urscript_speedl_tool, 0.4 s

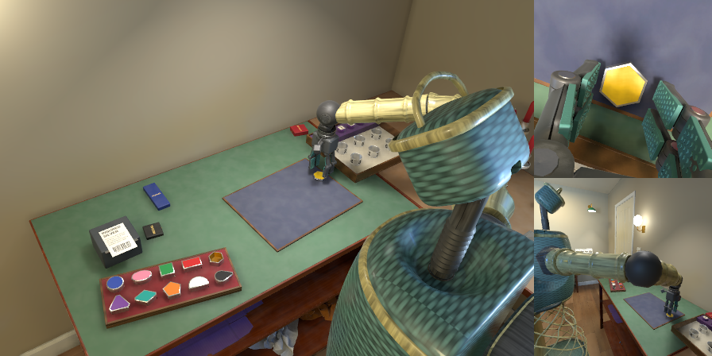R 249 1097 1373, 0 100 -1, -70 1 71, 54. Camera 1156, 3 65 76, 100 -4 0

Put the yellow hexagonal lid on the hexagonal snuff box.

speedl(in_tool([-0.005, -0.001, 0.009, 0.00, 0.00, 0.00]), a=5)
rq_move(131)
